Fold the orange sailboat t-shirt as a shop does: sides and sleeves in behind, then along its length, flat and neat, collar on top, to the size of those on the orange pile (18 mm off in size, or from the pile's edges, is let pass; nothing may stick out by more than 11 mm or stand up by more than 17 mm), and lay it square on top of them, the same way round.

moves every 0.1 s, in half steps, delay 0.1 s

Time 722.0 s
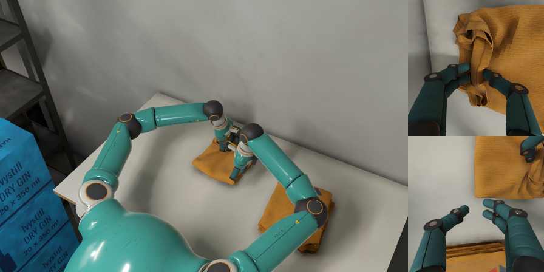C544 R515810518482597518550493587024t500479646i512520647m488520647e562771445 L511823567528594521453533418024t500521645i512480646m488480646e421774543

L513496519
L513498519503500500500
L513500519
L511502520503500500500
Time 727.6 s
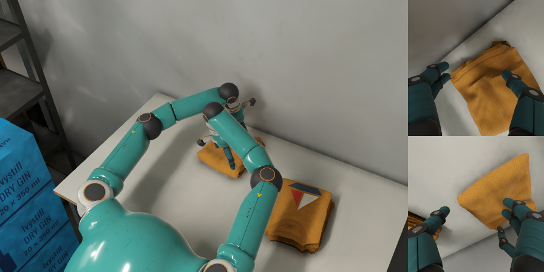C544 R505807540517597515460493591097t500442645i512556647m488556646e532762467 L521812579521594526538517409096t500557646i512444647m488444647e439769537

R494506518507478490500 L502506501498480496500
R496506519507478490500 L503504502498480496500
R498508520507480490500 L503504502496480495500
R497510522509480491500 L503506502497480493500
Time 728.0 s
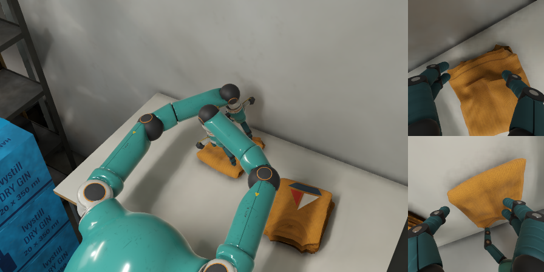C544 R504809544521595522447492584097t500442645i512556647m488556646e531762468 L522813579520594527551514415096t500557646i512444647m488444647e440770537

R496510519507480490500 L503508502499480494500
R498510520507480490500e497496500 L503508502498480496500
R498510520507480490500 L504508501496480495500
R498510520507478490500 L506508502496480495500
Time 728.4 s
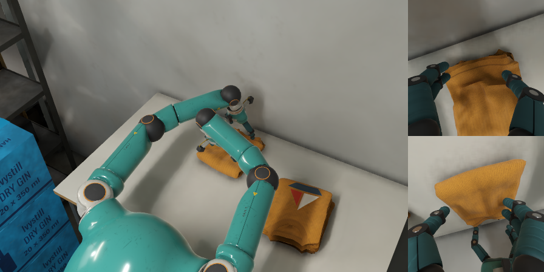C544 R504811549524592531433492574097t500442645i512556647m488556646e530762468 L522815580520594528565509425096t500557646i512444647m488444647e442771536

R498512520509478491500 L504508505498482496500
R499512519507482493500 L504508505498482496500
R500510517506484492500 L503508502498484496500
R500508514505486493500 L503508502498486496500
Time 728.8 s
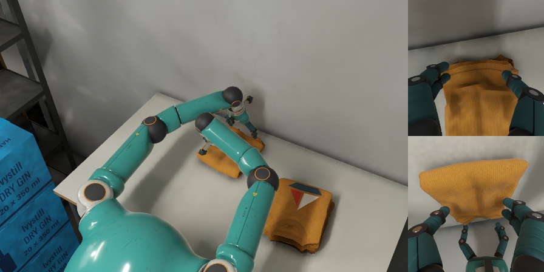C544 R503813553525589539424493564097t500442645i512556647m488556646e530764468 L523817581519594529574506433096t500557646i512444647m488444647e443771535

R500508510503488495500 L502508504500490497500
R501506508503492495500 L502506504500492497500
R500504507502494497500 L502504501498494499500
L502502501
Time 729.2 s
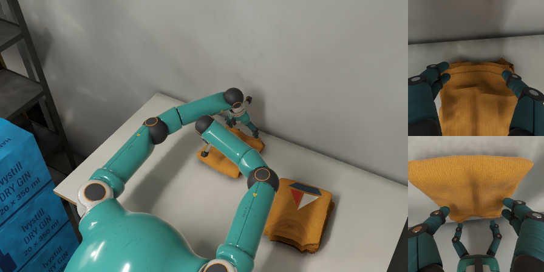C544 R504815556525587543418495557097t500442645i512556647m488556646e530765468 L524818581518594529579504439096t500557646i512444647m488444647e445772535

hold
R500500500
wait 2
L500502500
R502502501 L500504500
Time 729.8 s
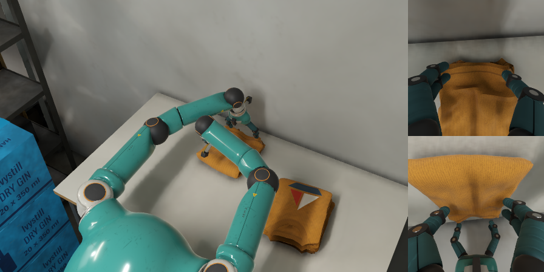C544 R503815556525587543418495557097t500442645i512556647m488556646e530765468 L524818582518594529579504439096t500557646i512444647m488444647e445772534

R502506501 L500508500
R500508500500502500500 L498510499
R500508500 L498510499
R502506501 L500510500
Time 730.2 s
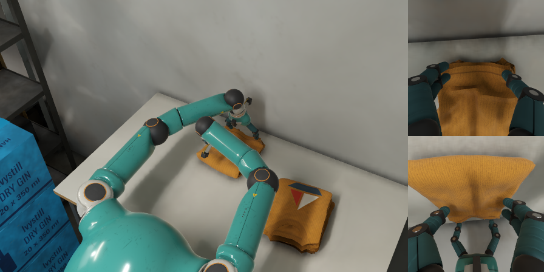C544 R504816556525587543418495557097t500442645i512556647m488556646e530766468 L524820581518594529579504439096t500557646i512444647m488444647e445773535

R502506501 L500510500
R502508501 L500510500
R502508501500502500500 L500510500
R502508501 L500510500
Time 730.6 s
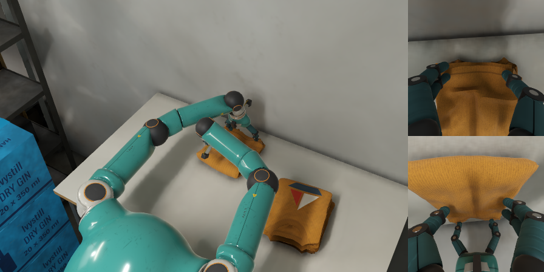C544 R504818556525587543419495558097t500442645i512556647m488556646e530767469 L524823581518594529579504439096t500557646i512444647m488444647e445774535

R500508500 L500510500
R500506500 L500510500
R500506500 L500510500
R502508501502502501500 L498510499
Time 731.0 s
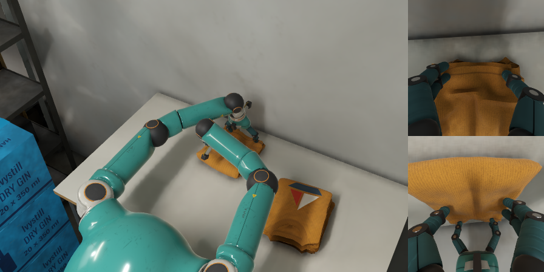C544 R504819556526587543419495558097t500442645i512556647m488556646e530767469 L524824581518594529579504439096t500557646i512444647m488444647e444775535

R502508501 L500512497
R502506501 L500512500
R502506501 L500510500
R502508501 L500510500
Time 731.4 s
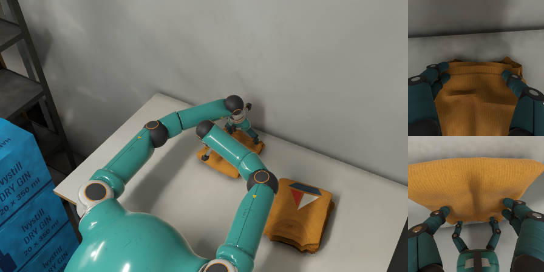C544 R504821557526586543419494559097t500442645i512556647m488556646e530768469 L524827581518594529579504439097t500557646i512444647m488444647e444777535

R502508501500502500500 L500512500
R500506500 L500512500
R500506500 L498514499500500500500
R502500501 L500500500
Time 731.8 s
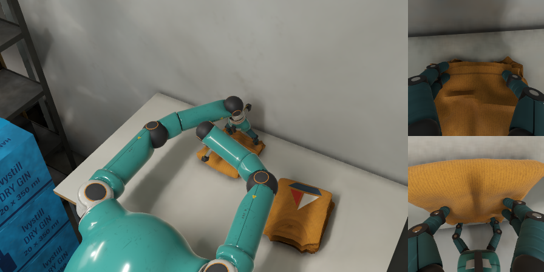C544 R504822557526586543420494560097t500442645i512556647m488556646e530769469 L524827581519594529579503439097t500557646i512444647m488443647e444777535

hold
Lt500501500
Lt500501499m500501500
hold
R500500500
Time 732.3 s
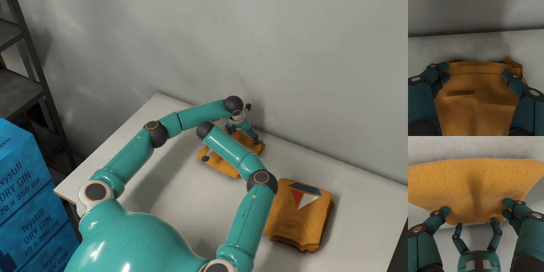C544 R505822557526586543420494560097t500442645i512556647m488556646e530769469 L524827581519594529579503439097t500558645i512444647m488443647e444777535

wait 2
R500504500 L500504500
R500508500 Lt500500501
R500512500 L500506500
R498512499
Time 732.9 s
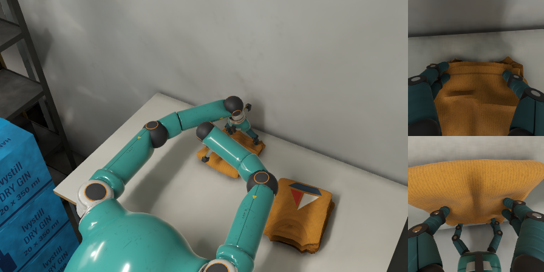C544 R505823557526586543420494560097t500442645i512556647m488556646e530770469 L524827581519594529579503439097t500558645i512444647m488443646e444777535

R498512499 L500506500
R500512500498500499500 L500508500
R500510500
R500508500
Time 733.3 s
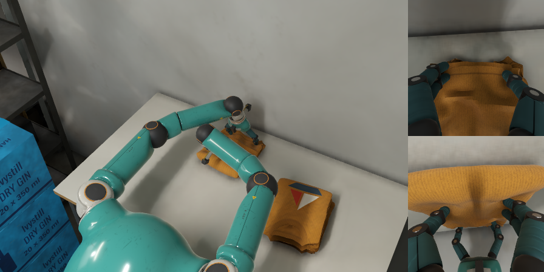C544 R504825556526587543420495560097t500442645i512556647m488556646e530771469 L524827581519594529579503439097t500558646i512444647m488443646e443777535

R498508499
R498506499
R498504499
R497504498
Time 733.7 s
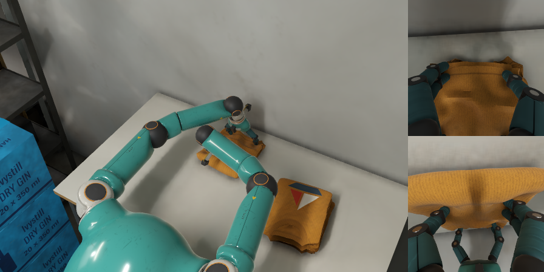C544 R504826556526586543420495560097t500442645i512556646m488556646e530772469 L524827581519594529579503439097t500558646i512444647m488443646e443777535

R496502495
R496502492i500501500
R494502491
R494502491
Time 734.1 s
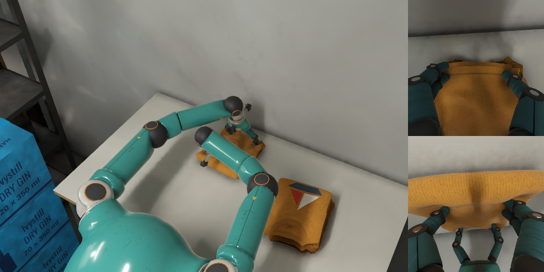C544 R503827554526586543420495560097t500442645i512557646m488556646e531772469 L524827581519594529579503439097t500558646i512444647m488443646e443777535

R494502491
R494502491
R494502491
R493502493 Lm500501501
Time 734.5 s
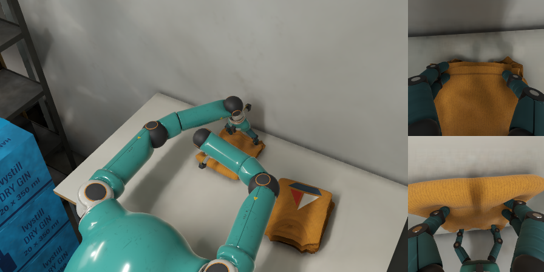C544 R502827553527586543420495560097t500442645i512557646m488556646e531772469 L524827581519594529579503439097t500558646i512444647m488443646e443777535

R495502494
R495500494
R494500491t500500501i500499501
R494500491
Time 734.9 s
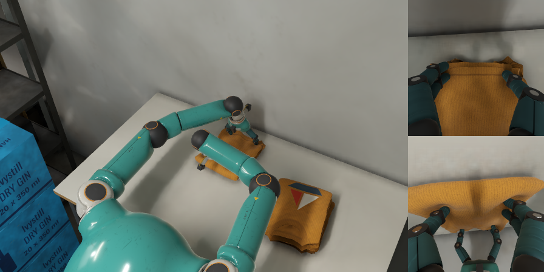C544 R500827551527586543420495560097t500442645i512557647m488556646e532771468 L524827581519594529579503439097t500558646i512444647m488443647e443777535

R494502491
R493502493i500499500 L500508500
R496502495 Lm500501500
R498502496
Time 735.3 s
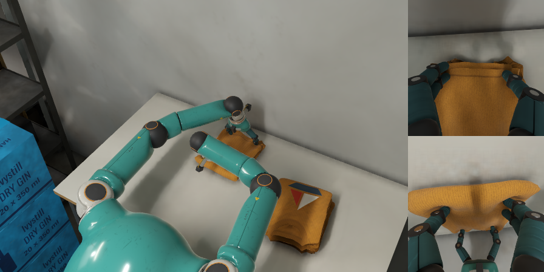C544 R499827549526586543420495560097t500442646i512556647m488556646e532771468 L524827581519594529579503439097t500558646i512444647m488443647e443777535

Rt500500499
hold
Ri500500499
Lm500502500
hold
hold
Lm500501500
hold
hold
Ri500500501
hold
hold
hold
Rt500499500i500499500
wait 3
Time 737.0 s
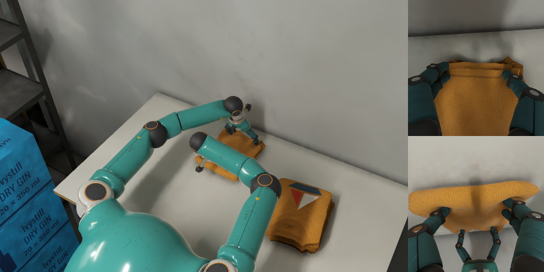C544 R499827549526586543420495559097t500442645i512556647m488556646e533771468 L524827581519594529579503439097t500558646i512444647m488444646e443777535

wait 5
Lt500501500
hold
hold
R500498500
R500494500
R500490500
R500488500i500500499 Lm500501501
R500486500
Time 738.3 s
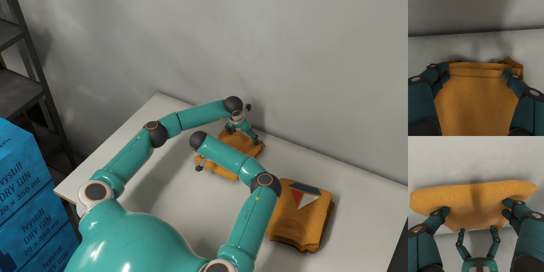C544 R499825549526587543420495559097t500442645i512556647m488556646e533770468 L524827581519594529579503439097t500558645i512444647m488443646e443777535

R500482500i500501500 Lt500500499
R500480500
R500480500 L500506500
R500482500 L500502500
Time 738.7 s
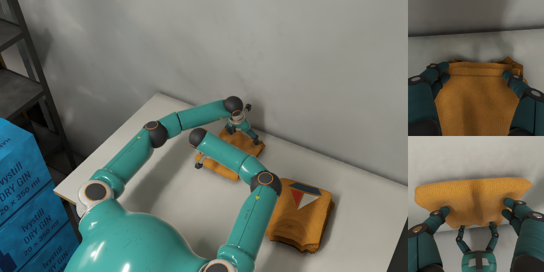C544 R499821549526587543420495559098t500442645i512557646m488556646e533769468 L524827581519594529579503439097t500558645i512444647m488443647e443777535

R500484500 L500496500t500500501
R500486500e498482499 L500488500m500501500
R500486500e498482499 L500480500
R500486500498506503500e498494499 L500474500
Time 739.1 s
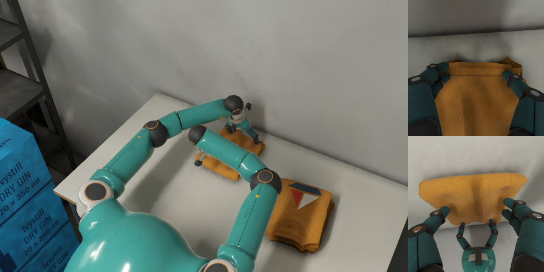C544 R499818548526587543420495560098t500442645i512557647m488556646e532766468 L524826581518594529579503439097t500558645i512444647m488444647e444776535

R501492498495512507500e493500503 L500476500m500500499
R500494500498508506500 L500484500m500499500
Lm500499500
R501504498499502502500
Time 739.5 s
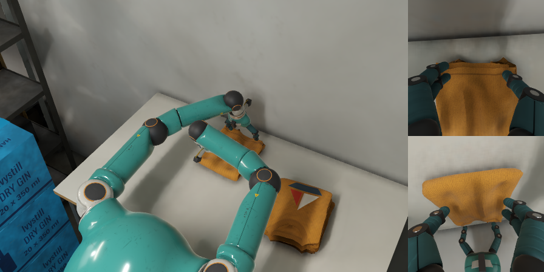C544 R499816548525588540423493564098t500442645i512557647m488556646e532765468 L524822581518594529579503439097t500558645i512444647m488444647e444774535

hold
hold
R501496496497508505500t500505500i500496500m500495500 L500488500t500495500i500503500m500504500
R504492491494518513500t500512500i500488500m500488500 L500478500t500488500i500511500m500511500
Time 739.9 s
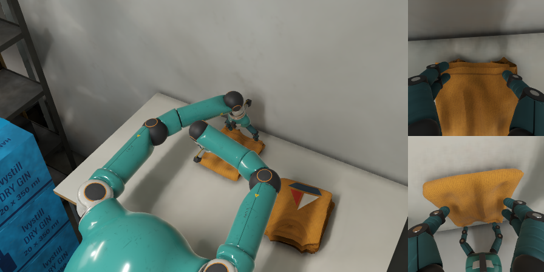C544 R499816548525589538426493566096t500443645i512556647m488556646e531765468 L524821581518594529579503439096t500557645i512444647m488444647e444773535

R506488487491522516500t500512500i500488500m500488500 L500478500500502500500t500488500i500511500m500511500
R510490483491522516500i500488500m500488500 L500484500500504500500i500511500m500511500
R511492481492522514500t500504500i500488500m500489500 L497486500500510503500t500496500i500511500m500512500
R512492479492524514500t500504500i500495500m500495500 L493488500502518504500t500497500i500510500m500505500
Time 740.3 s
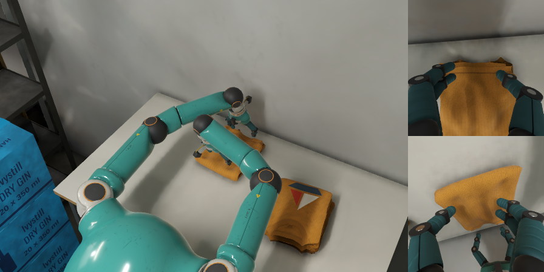C544 R500814545520593530437489577072t500454645i512543647m488543646e532765468 L524817581519594529578504437073t500546646i512456647m488456647e444772535

R512492479491524516500t500506500i500495500m500495500 L488488499502522504500t500495500i500505500m500505500
R512492479491522516500t500508500i500497500 L484490498500522503500t500493500i500503500m500503500
R512492479491522516500t500505499i500492499m500492499 L478490497500522503500t500498500i500505500m500506500
R512494479491522516500t500502500i500498500m500499500 L475490494500522503500t500489498i500512498m500513498
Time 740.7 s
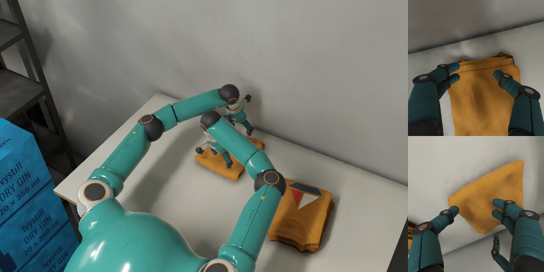C544 R503812540514597521453488587059t500461645i512537647m488537646e535765466 L521814581521594527567506426060t500540646i512463647m488463647e440771537

R512496479492522514500t500508499i500494499m500494499 L472490495502522504500t500497500i500502500m500502500
R511496481492522514500t500501501i500502501m500502501 L470492494502522504500i500497500m500497500
R510496483491522516500 L467492491499522504500
R508496486491522516500 L465490490499522504500
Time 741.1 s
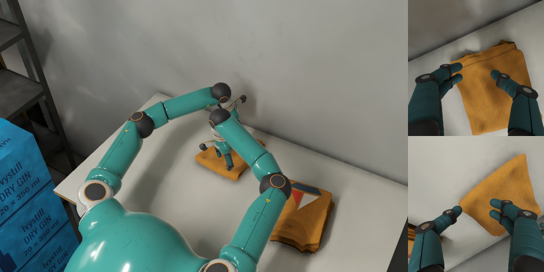C544 R505811535505599514469488594051t500465645i512534646m488533646e539766464 L514812579523594525553509416053t500536645i512467647m488466647e432770540

R505498489494522513500m500502500 L465492490500522503500i500498500
R504500491495522511500e510500493 L465494490502522504500
R503502492499524509500e513500492 L464494489502522504500
R502504494501524508500e516506492 L466492486500522503500
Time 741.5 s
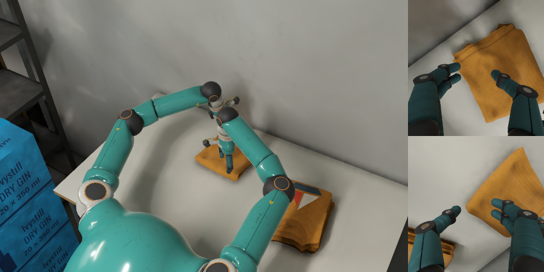C544 R506811533497600509487491599055t500463646i512536647m488536647e541767463 L507811577524594522538512408055t500537646i512464647m488464646e423769543

R502506494501524508500 L466496486499522504500
R502504494501524508500 L469496485499522504500
R502504494503524507500 L472494485502520504500
R502508494503524507500 L473498483502522504500
